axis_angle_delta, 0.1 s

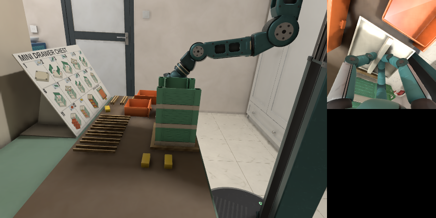R 371 72 46, -1 0 -100, -93 -38 1, 8, tips 0 -21 153, 6 4 153, -7 4 152. Base. Camera 138 769 345, 35 -86 -38, -92 -40 5

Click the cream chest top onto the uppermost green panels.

position: 0.0 0.0 0.0; gripper: 1.9; thumb: 0.0 2.6 -1.5; index: -3.1 -1.8 -2.8; middle: 3.0 -1.7 -2.7
base: 0.0 0.0 0.0
